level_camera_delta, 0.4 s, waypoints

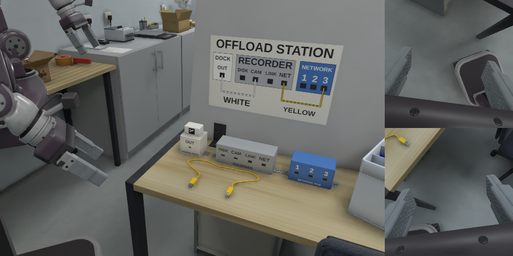R -201 355 540, 65 73 22, 33 -1 -94, 94. L -385 233 1147, 44 90 -2, -16 5 -99, 94. Base. Camera 588, 0 44 90, 100 0 0

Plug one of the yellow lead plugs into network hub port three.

R500500500 L501501500500500500500 B502374640
